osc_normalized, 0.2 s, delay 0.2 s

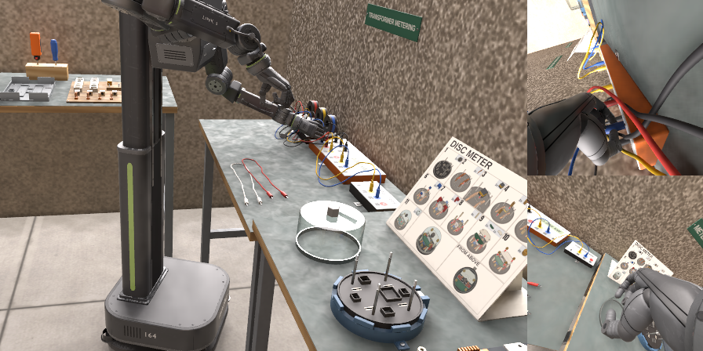R 395 -343 352, 0 0 -100, 98 17 0, 12, tips 14 22 91, 14 57 92, 5 37 62, -8 34 55, -18 33 50. L 531 349 50, 81 39 -43, -48 87 -13, 0, tips 10 -32 89, 15 -48 92, 6 -38 53, -8 -36 47, -18 -35 43. Base. Camera 538 -1632 731, -11 91 -40, 98 16 8

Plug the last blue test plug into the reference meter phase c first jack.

[-0.001, 0.002, 0.001, 0.000, 0.000, 0.000, 0.71, 0.000, 0.000, 0.000, 0.000, 0.000, 0.000, 0.000, 0.000, 0.000, 0.000, 0.000, 0.000, 0.000, 0.000, 0.000, -0.001, -0.001, 0.003, 0.005, -0.001, -0.002, 1.00, 0.000, 0.000, 0.000, 0.000, 0.000, 0.000, 0.000, 0.000, 0.000, 0.000, 0.000, 0.000, 0.000, 0.000, 0.000, 0.000, 0.000, 0.000]
